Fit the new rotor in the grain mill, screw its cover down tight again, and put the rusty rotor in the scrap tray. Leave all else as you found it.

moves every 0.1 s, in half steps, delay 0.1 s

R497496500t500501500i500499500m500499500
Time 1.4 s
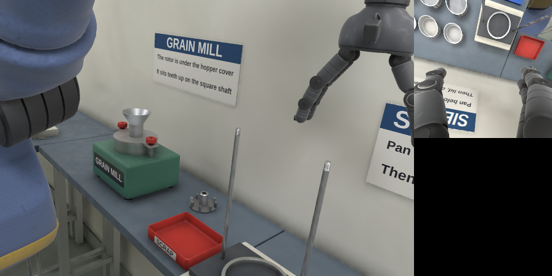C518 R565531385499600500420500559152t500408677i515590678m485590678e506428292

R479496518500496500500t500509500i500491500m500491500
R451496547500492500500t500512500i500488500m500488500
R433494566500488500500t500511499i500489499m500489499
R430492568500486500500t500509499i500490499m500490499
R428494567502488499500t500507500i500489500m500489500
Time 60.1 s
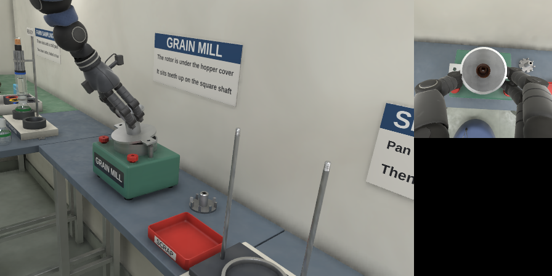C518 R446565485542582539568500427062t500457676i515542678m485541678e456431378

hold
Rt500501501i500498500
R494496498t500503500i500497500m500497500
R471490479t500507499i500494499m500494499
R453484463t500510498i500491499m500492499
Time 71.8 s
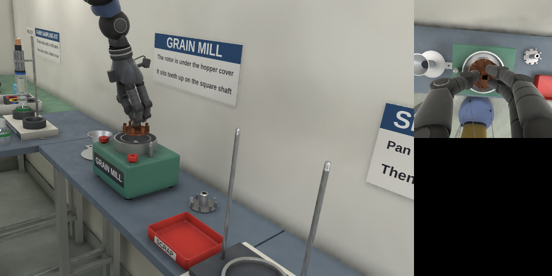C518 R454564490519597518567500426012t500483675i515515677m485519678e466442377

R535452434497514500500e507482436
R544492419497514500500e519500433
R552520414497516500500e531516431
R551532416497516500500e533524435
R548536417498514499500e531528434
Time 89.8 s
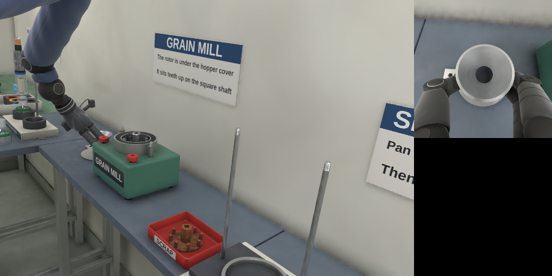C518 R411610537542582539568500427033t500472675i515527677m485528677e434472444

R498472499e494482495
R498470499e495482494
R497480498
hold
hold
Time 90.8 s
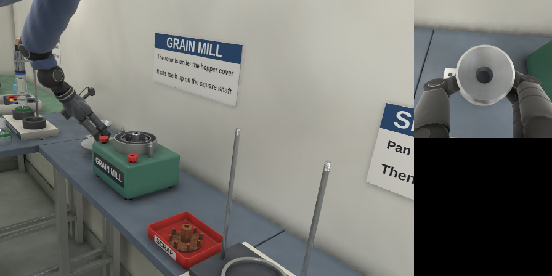C518 R411595537542582539568500427032t500473675i515527677m485528677e433459437

R509404487e503444458
R519408477e513444448
R532420464e526452440
R542434449499500502500e539462432
R552452439e549470427
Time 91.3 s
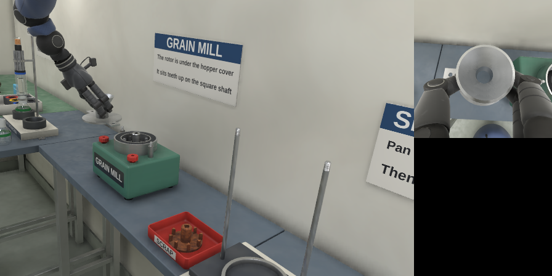C518 R416571530542582539568500427032t500473675i515527677m485528677e438444421

R558468434e551480426
R561478430e553488427
R559484429e553492424
R560488428e551496423
R560488428e549498422
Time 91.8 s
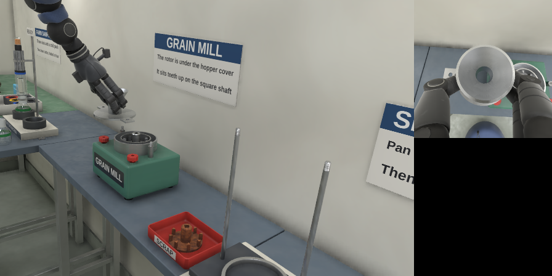C518 R435564509542582539568500427032t500473675i515527677m485528677e453440399

R562490429497500500500e548502421
R561496430e547508423
R553514437e544518436
R543526447
R521520471
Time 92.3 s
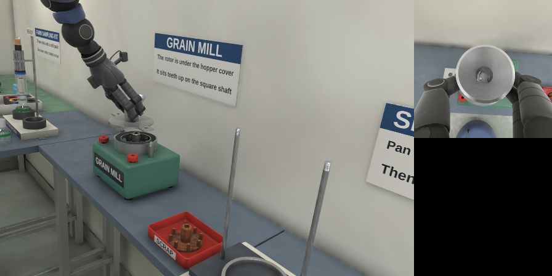C518 R450566493541583538568500427032t500473675i515527677m485528677e465442380

R504504491498502499500
hold
hold
hold
hold
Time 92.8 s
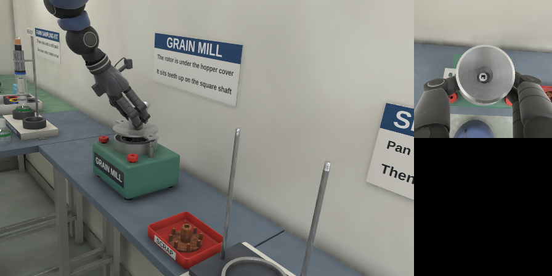C518 R452568490542583537568499426032t500473675i515527677m485528677e466442379

R499502502500498500500
R498508503
R499510502
R497510500
R497510500
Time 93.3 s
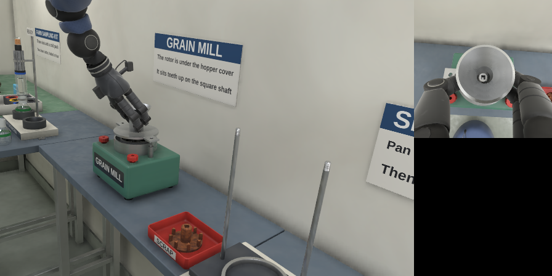C518 R452571491541583538568499427032t500473675i515527677m485528677e467444380

R497512500
R497510500
R496508499
R496504499
hold
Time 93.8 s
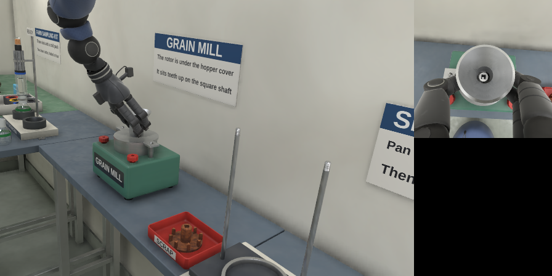C518 R452574491541583538568499427032t500473675i515527677m485528677e468446382

hold
R498500499499500502500t500523491i500481494m500481494
Rt500508498i500493499m500493499
Rt500499500i500501500m500501500
Rt500498500i500502500m500502500
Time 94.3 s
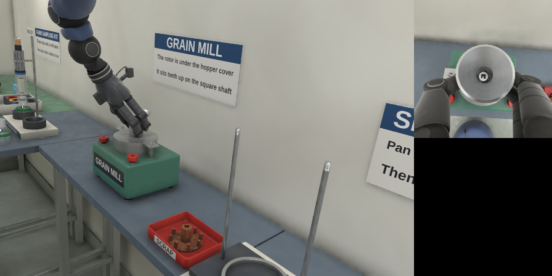C518 R452574491540583537568500427035t500471676i515528678m485528678e468447381

Rt500497500i500503500m500503500
Rt500497500i500504500m500504500
R497500500t500490500i500509500m500511500
Rm500513500
Ri500506500m500513501
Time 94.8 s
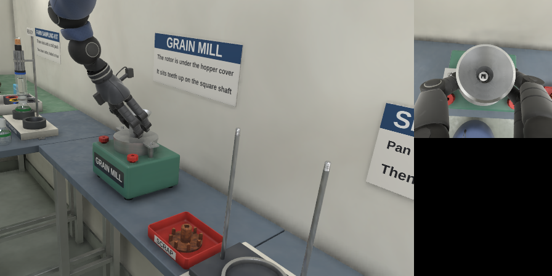C518 R452574491540584537568499427052t500462676i515537678m485536677e468447381

Rm500510501
R494498498m500507501
R479494482m500506501
R462488465t500500501i500499500m500499501e492482487
R453484459t500504500i500496500m500495500e487476488
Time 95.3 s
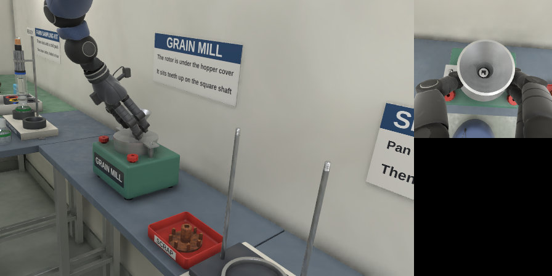C518 R447573486541583538568500427059t500460676i515539678m485544678e467444380

R453482463499502502500t500512498i500490499m500488499
R457486484494512508500t500502500i500499500m500497500
R464490506488522513500t500503500i500498500m500497500
R469494522485528517500t500497501i500502500m500498500
R472494529486528519500t500500501i500499501m500496500
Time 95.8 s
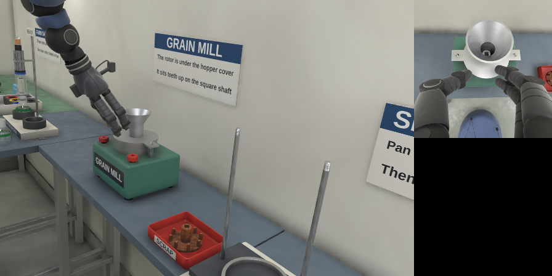C518 R437571484537590524555500416048t500465676i515534678m485537678e460440386

R475494531487528521500t500502500i500498500m500498500
R476492532489528519500t500511498i500492499m500493499
R478494531491528519500t500502500i500498500m500499500e490514537
R475498531493528520500t500509497i500492498m500491498
R478504531492528521500t500498502i500499501m500498501
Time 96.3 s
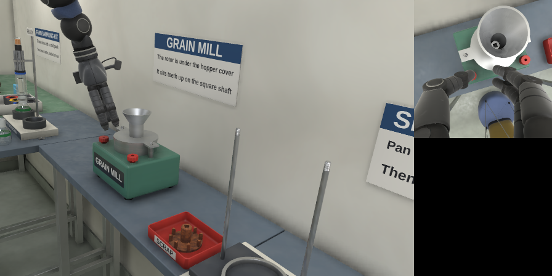C518 R431570493523597507530500405034t500473675i515528677m485530677e457443397

R482512529494526522500t500505499i500496499m500496499
R486520522496526522500t500513497i500490498m500491498
R488526516497528520500t500497501i500502501m500500501
R492532511497528520500
R495532506499524519500m500505502
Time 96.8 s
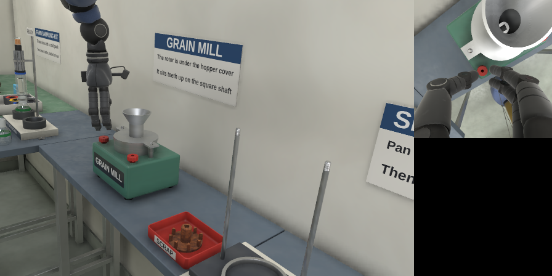C518 R428576497505600500507499400031t500474676i515526678m485527678e463455402

R497518500502514511500
R497504500t500499500i500501500
R497496500500500500500
hold
hold
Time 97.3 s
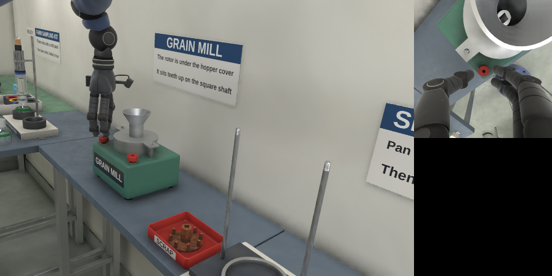C518 R427579498500600500501500400037t500470677i515529678m485529678e466459401

R499524502
R499544502e509526511
R499532502
R497506500
hold
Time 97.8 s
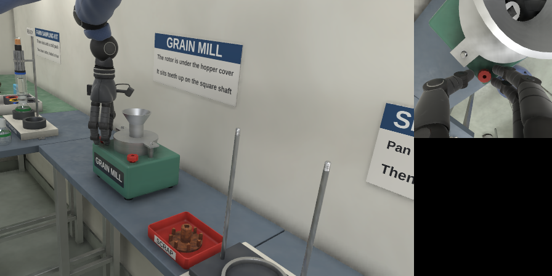C518 R428586498500600499501499400037t500470677i515529678m485529678e467462403

hold
hold
hold
R499500502
hold
R496498502
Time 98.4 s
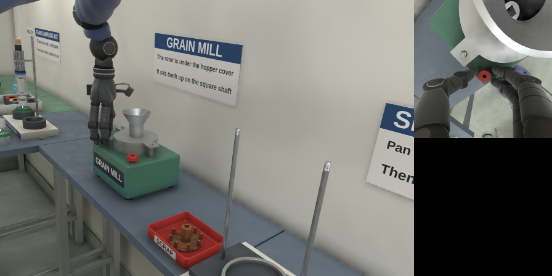C518 R428586498500600500501500400037t500470677i515529678m485529678e467462403

hold
hold
hold
Rt500505500i500495500m500494500
hold
Rt500505500i500495500
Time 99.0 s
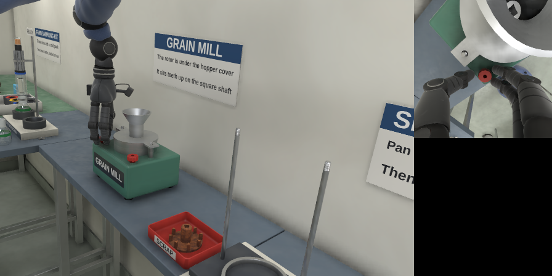C518 R428586498500600500501500400030t500473677i515526678m485525678e467462403

Rt500505500i500494500m500494500
Rt500505500i500495500
Rt500504499i500497499m500496499
Rt500515494i500489496m500488496
Rt500525488i500481492m500480491
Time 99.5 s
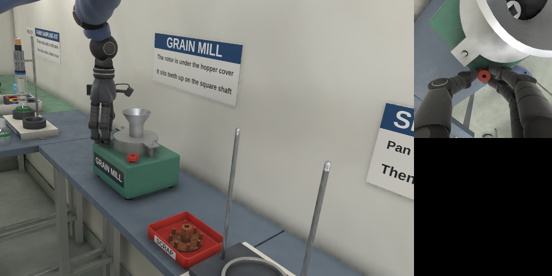C518 R428586498500600500501500400020t500478676i515521678m485521678e467462403

R497492500
R497482500t500522490m500480492
R497482500i500482494
R498490499t500523490i500482493m500479492
R498496499
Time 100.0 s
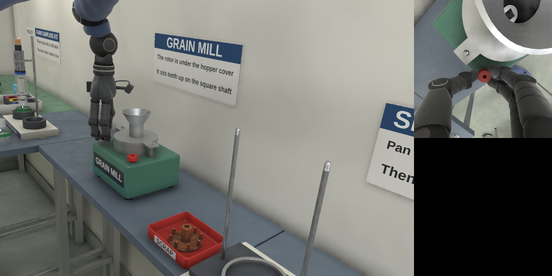C518 R428583498500600500501500400017t500480675i515519677m485520678e466461402

hold
hold
R502466504500516500500t500522491i500483494m500480493
R512436511500532500500
R530436524501536498500
R544456532500536500500t500520491i500484494m500481492
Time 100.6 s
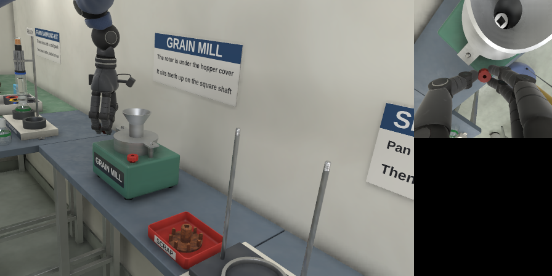C518 R432573501500600500482500402017t500480675i515519677m485520678e466458401

R546484536500534500500t500519492i500485494m500482493e495506514
R540508529500528500500t500518493i500486495m500484494
R521516518501516498500t500517493i500487495
R505516506501512498500
R497510498501540498500t500516493m500485494
